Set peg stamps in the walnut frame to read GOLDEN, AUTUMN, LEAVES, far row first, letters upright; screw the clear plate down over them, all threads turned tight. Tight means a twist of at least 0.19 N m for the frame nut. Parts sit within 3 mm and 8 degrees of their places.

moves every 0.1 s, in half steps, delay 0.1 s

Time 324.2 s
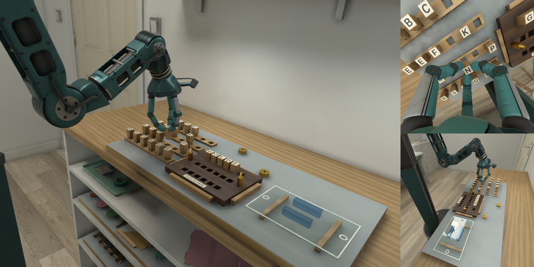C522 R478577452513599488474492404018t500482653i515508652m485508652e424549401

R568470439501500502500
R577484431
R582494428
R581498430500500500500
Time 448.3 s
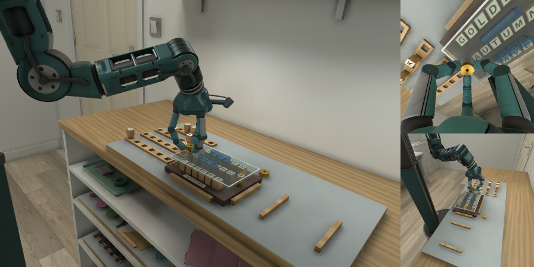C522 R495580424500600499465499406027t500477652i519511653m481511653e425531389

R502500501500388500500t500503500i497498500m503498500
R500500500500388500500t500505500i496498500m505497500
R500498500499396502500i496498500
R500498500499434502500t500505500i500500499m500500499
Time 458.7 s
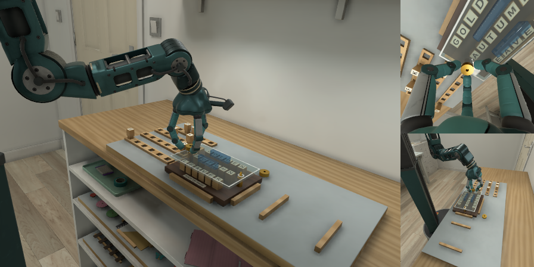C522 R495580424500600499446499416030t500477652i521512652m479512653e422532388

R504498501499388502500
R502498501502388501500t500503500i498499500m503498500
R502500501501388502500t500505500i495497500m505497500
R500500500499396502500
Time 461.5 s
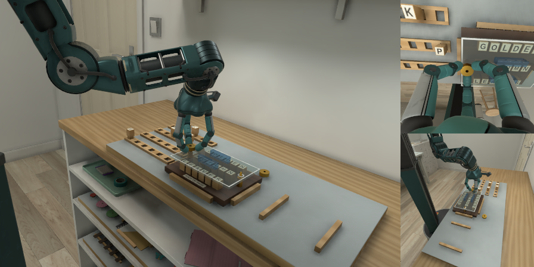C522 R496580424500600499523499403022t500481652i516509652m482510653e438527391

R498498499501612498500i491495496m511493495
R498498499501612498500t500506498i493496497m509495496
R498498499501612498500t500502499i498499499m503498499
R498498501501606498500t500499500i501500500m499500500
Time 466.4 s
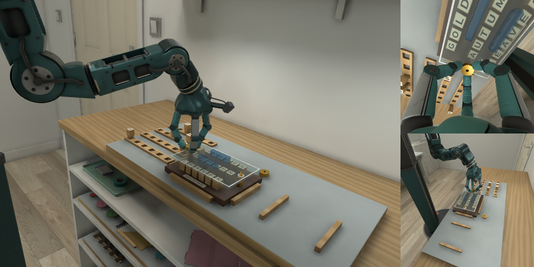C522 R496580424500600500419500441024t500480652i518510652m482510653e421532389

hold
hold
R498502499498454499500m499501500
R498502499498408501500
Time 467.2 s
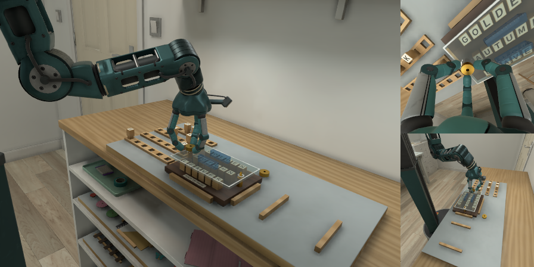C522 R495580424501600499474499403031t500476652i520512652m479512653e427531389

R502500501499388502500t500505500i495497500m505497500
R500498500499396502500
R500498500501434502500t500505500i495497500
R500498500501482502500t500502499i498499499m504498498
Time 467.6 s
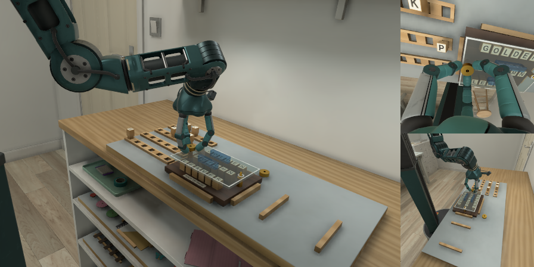C522 R495580424501600500551499414024t500480653i518510653m482511653e440526392

R500500500500542500500t500504498i494496497m508495496
R501500498498588499500t500505497i492495495m510494495
R498500499500608500500
R498500499501612498500t500507497m510494495
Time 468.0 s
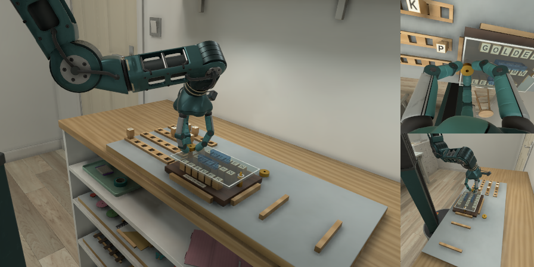C522 R496580424500600499532500405022t500481652i516509653m483510653e438527391

R498498499501612498500i491495496m511494495
R498498499501612498500t500506498i492496497m509495496
R498498499501612498500t500502499i497499499m503498499
R499498502501596498500t500499500i501500500m499500500
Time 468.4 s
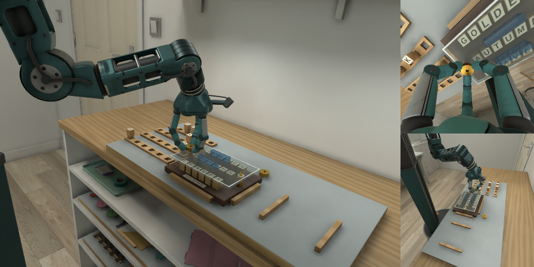C522 R496580424499600500453500412022t500481652i516510652m483510653e425531389

R499498502499520498500t500499500i501501500m499501500
R498500499498438499500t500498500i501501500m498501500
R501502498498398499500t500497500i501501499m497501500
R502500501500390500500
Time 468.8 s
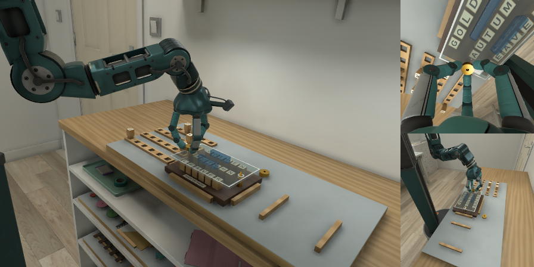C522 R495580424500600499438499421026t500479652i519511653m482510653e423532389

R502500501500388500500
R502500501499388502500t500503500i498499500m504498499
R500500500499388502500t500505500i496498500m506497499
R500498500499396502500
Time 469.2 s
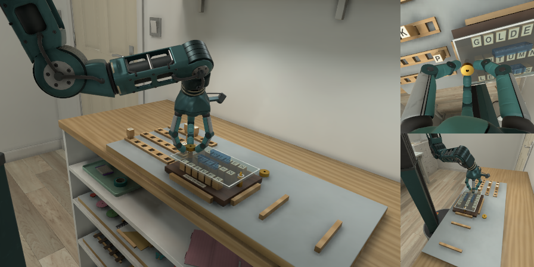C522 R495580424501600499515499401029t500477652i519511652m480511653e434529390

R500498500501434502500t500505500i501500500m501500500
R502500501499482502500t500502499i496498498m504498498
R502500501498542499500t500505497i492495496m509495495
R501500498498588499500t500508495i488493494m513492493
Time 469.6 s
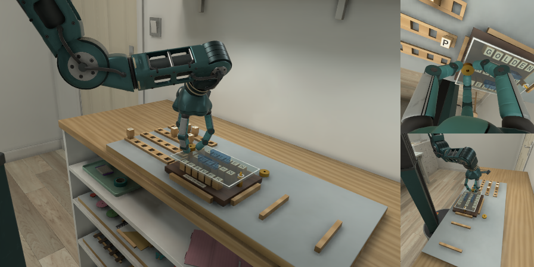C522 R495580424500600500559500420024t500481653i518511652m482510653e442525392

R501500498500608500500t500508496i490495495
R500498500500610500500
R498498499501612498500i491495496
R498498499501612498500t500506498i493496497m509495496
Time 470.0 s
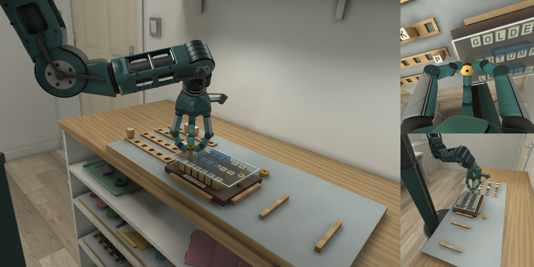C522 R496580424499600499492499400021t500481652i516509651m483510652e431529389

R498498499501612498500t500502499i498499499m503498499
R498498499501604498500t500499500i501500500m499500500
R499498502499566496500t500499500m499501500
Rt500498500i501501500m498501500
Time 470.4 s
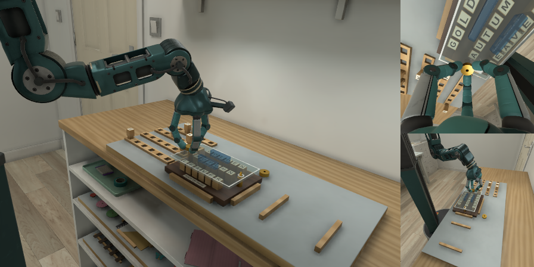C522 R495580424499600500423499436023t500480652i517510652m483510653e421532389

Rm498501500
R500500500500500500500i501500500
R500500500500492500500i501500499
R498502499499454502500
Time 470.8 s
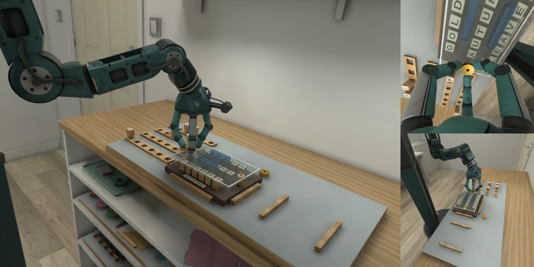C522 R496580424501600500416500445027t500478652i519511652m481511653e420532389

R499502498499414502500
R501500498500394500500
R502498501500388500500t500499500i500500501
R502500501500388500500
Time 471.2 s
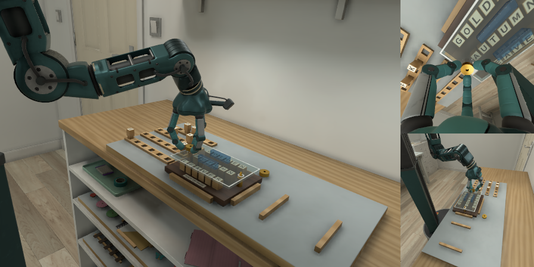C522 R495580424500600499455499411028t500478652i519511651m480511653e425531389

R502500501499388502500t500503500m503498500
R500500500499388502500t500505500i497498500m505497499
R500498500501396502500i496498500m505497500
R500498500501434502500t500499500i496498500m501500500
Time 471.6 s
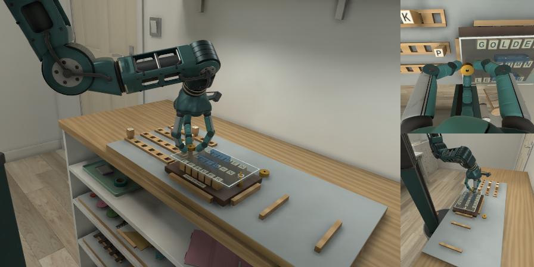C522 R495580424501600499535499406025t500480652i519511652m482510653e437527391

R502498501499482502500t500502499i498499499m504498498
R500500500498542499500t500506497i494497496m509495495
R500500500498588499500t500507497i493496496
R500500500500608500500
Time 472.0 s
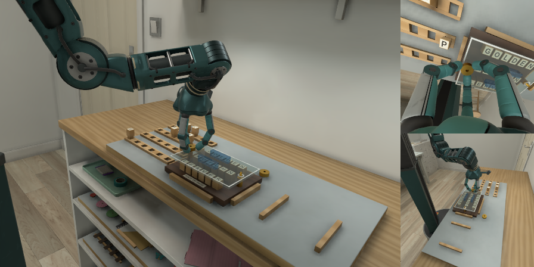C522 R496580424500600500550500413023t500481652i517510652m482510653e440526392

R500500500501612498500t500507498i493496497m510495496
R498500499501612498500t500508497i492495496m511494495
R498500499501612498500t500506498i494496497m509495496
R498500499500610500500t500502499i498499499m503499499
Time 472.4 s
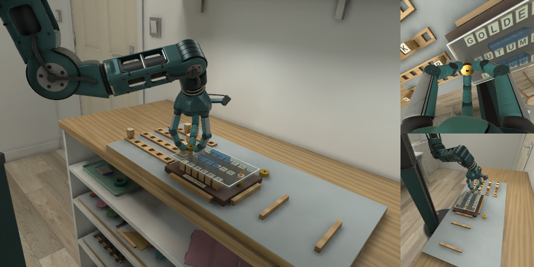C522 R496580424500600500472499404022t500481652i517510652m483510652e428531389

R498498499501596498500t500499500i501500500m499500500
R498498499501520498500t500498500i501501500m498501500
R498500499498438499500t500498500i502501500m498501500
R500502500498398501500m498501500
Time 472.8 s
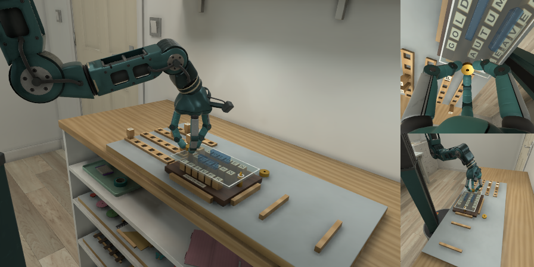C522 R495580424500600500426500433025t500479653i518511652m482510653e421532388

R502502501500388500500t500499499
R502500501502388501500
R502498501499388502500t500503500i499499501m503498500
R500498500499388502500i497498501m505497500
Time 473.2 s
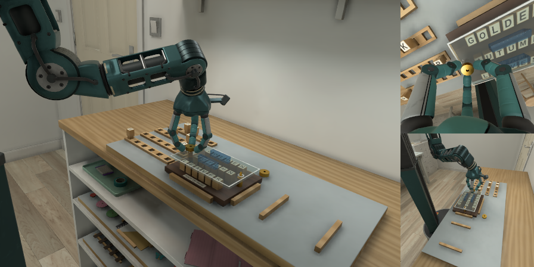C522 R495580424501600500494500400028t500478652i519511652m480511653e431530389

R500500500499396502500t500504501
R500500500499434502500t500505500i495497500m500500499
R500500500499482502500t500502499i496498498m505497498
R501500498500542500500t500505497i492496496m510494495
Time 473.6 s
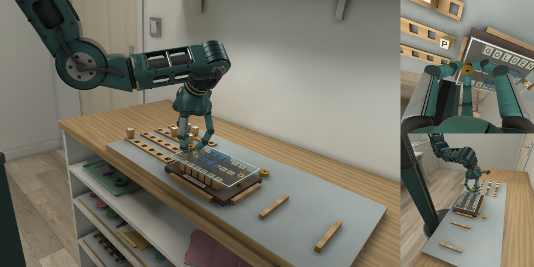C522 R495580424501600500559500419024t500481653i518510653m482511654e442525392

R501500498500586500500t500505497i492496495m511493495
R498500499500608500500t500506497
R498500499500612500500t500507497i492496496m511494495
R498500499501612498500t500508496i491495495m511493494
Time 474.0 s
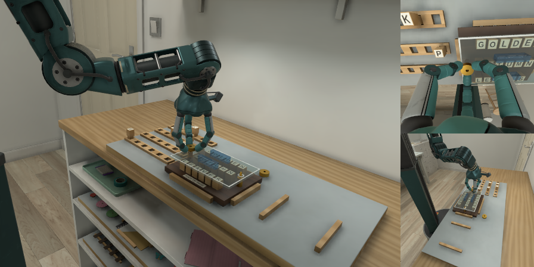C522 R496580424500600500513500401022t500481652i517510652m483510653e434528390

R500500500499612498500t500506497i492496496m509495495
R498498499499612498500t500502499i497499499m503498499
R500498500501604498500t500499500i501500500m499500500
R499498502501566498500t500499500i501501500m499501500
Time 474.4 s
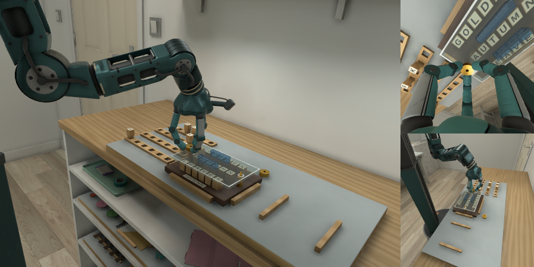C522 R495580424499600499436499423022t500481652i517510652m483510653e423532389

Rt500498500i502501500m498501500
R500500500t500497500i502501500m498501500
Ri502501500m498501500
Rm498501500
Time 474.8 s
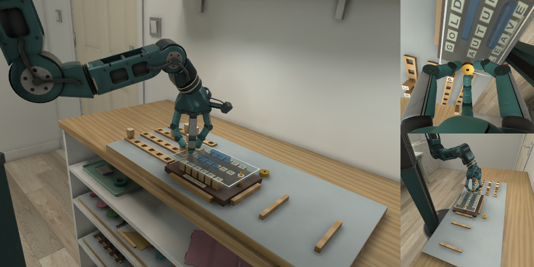C522 R496580424500600500416500445027t500478652i519511652m481511653e421532389

hold
R498500499500476500500
R498500499500432500500
R501500498500402500500
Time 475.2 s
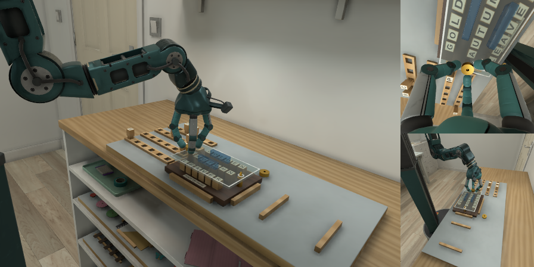C522 R495580424500600500420500440030t500477652i521512652m480512653e421532389

R502500499500390500500t500499500
R502500501500388500500
R502500501499388502500
R502500501499388502500t500505500i496497500m505497500
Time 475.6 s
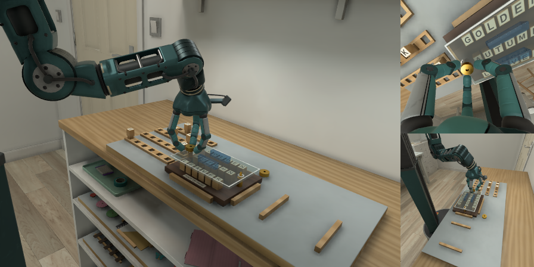C522 R495580424501600499484499401031t500476652i521512652m479512653e429530389

R502498501499388502500t500505500
R499498502501414502500i496497500m505497500
R500498500501456502500t500501500i499499500m502499499
R500500500500512500500t500503499i495497498m506496497
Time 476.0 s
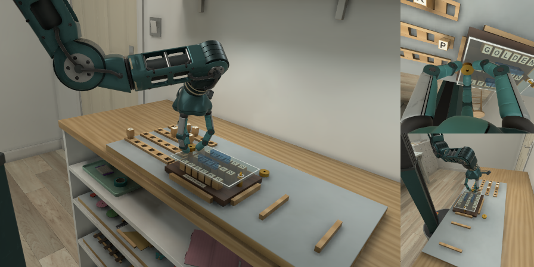C522 R495580424500600500556500417024t500480652i518510653m482510654e441525392

R500500500498568499500t500506497i491495495m510494494
R500500500498602499500i492496496m509495495
R500500500500610500500
R500498500501612498500t500506497i492495496m510494495
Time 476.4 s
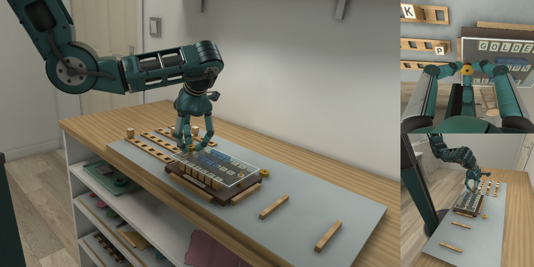C522 R496580424500600499523499403022t500481652i516509652m483510652e436528390

R498498499501612498500t500507497i491495495m511493495
R498498499501612498500t500504499i495497498m506497498
R498498499501610498500t500500501i500500501m499500500
R499498502t500499500i501501500
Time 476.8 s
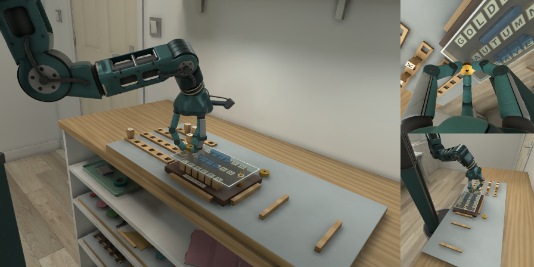C522 R495580424499600500444499417022t500481652i517510652m483510653e424532389

R499500502499476498500t500498500i501501500m498501500
R498502499498412499500t500498499i501501499m498501500
R501500498500390500500
R504500499500388500500t500499499
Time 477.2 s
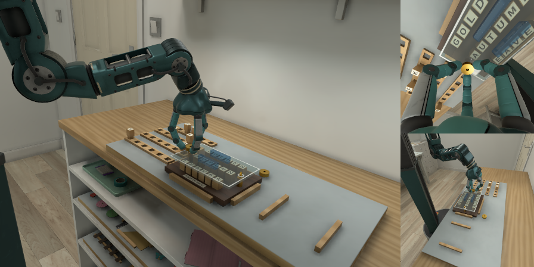C522 R495580424500600499446499416027t500478652i519511653m481511653e424532389

R502500501500388500500
R500500500499388502500t500503501i496498500m505497500
R500498500499388502500t500503501
R502498501501414502500t500503501m505497500
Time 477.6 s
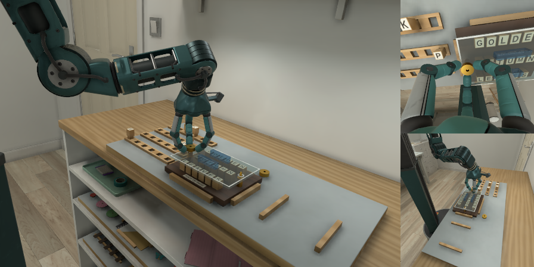C522 R495580424501600499525499403027t500478652i519511652m481511653e436528390

R502498501501456502500t500501500i498499500m503499499
R500500500500512500500t500504498i494497497m507496496
R500500500498568499500t500507497i490494495m512493494
R500500500498602499500t500508496m513493493
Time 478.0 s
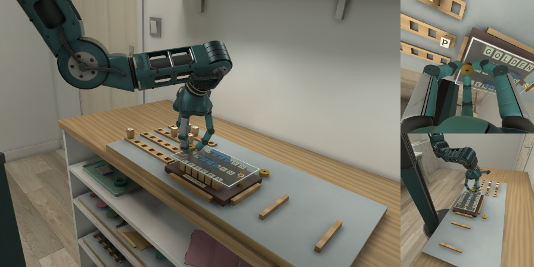C522 R496580424500600500556500417023t500480653i517510653m483510654e441525392

R500500500500610500500t500506497i492495496m511494495
R500500500501610498500t500507497i491495495m512493494
R500498500501612498500t500508497i490494495
R499498502501612498500t500504499i495497498m506496497
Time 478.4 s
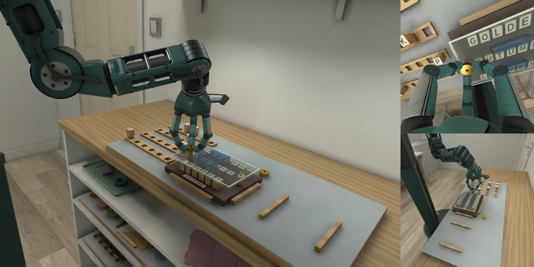C522 R495580424500600499482499402021t500481652i516509652m484510653e429530389

R499500502501610498500t500501500i500500501m501500500
R499498502501586498500t500499500i501501500m499500500
R499498502501544498500t500498500i501501500m499501500
Rt500497499i502501499m498501499
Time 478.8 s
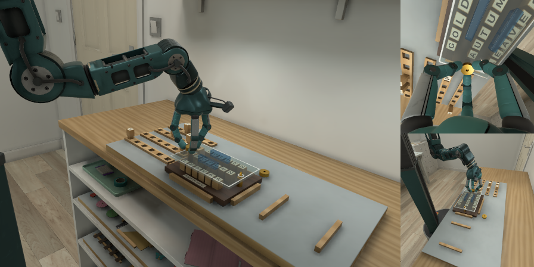C522 R496580424500600500420500440024t500480652i518510653m482510653e421532389

hold
Rt500499500m498501500
R498502499500476500500i501501500m498501500
R498502499499432502500
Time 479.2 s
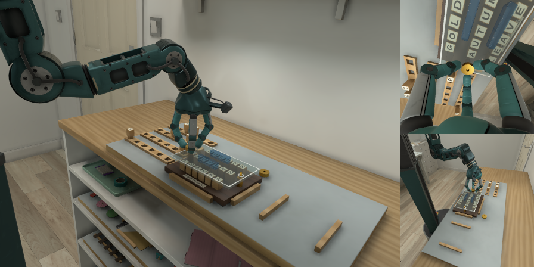C522 R496580424500600500416500445028t500477652i519511652m481511653e420532389

R501500498499400502500t500499500
R502498499500390500500
R502500501502388501500
R502500501502388501500
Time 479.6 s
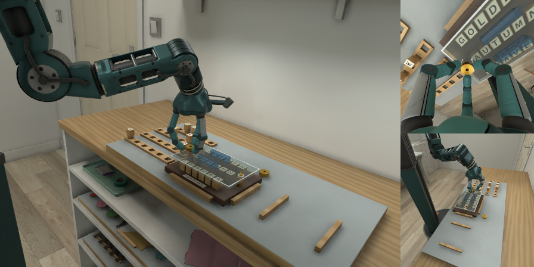C522 R495580424500600499464499407030t500477652i520512652m479512653e426531389

R502498501499388502500t500504500i496498500m505497500
R500498500499388502500
R499500502499412502500i496498500m505497500
R500500500499456502500t500499500i499500499m502499499
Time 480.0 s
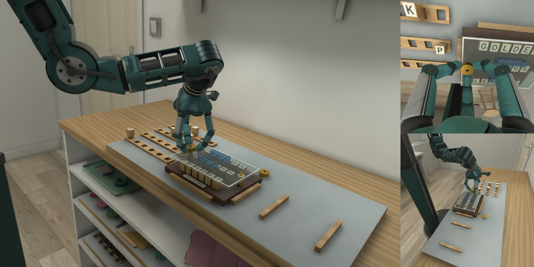C522 R495580424501600500544499410025t500479652i518511653m482510653e439526391

R500500500500514500500t500502499i495497498m506497497
R500500500500568500500t500506498i491495496m510494495
R500500500500600500500t500508497i489494495m512493494
R498498499500612500500i491495495
